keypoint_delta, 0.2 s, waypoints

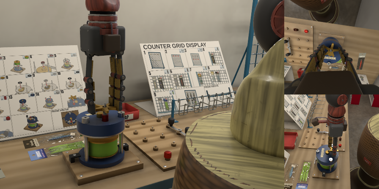R -86 209 648, 0 100 0, -78 0 -62, 52. Camera 385, 1 28 96, 100 -2 0

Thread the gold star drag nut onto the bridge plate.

R500499500493499494508499505
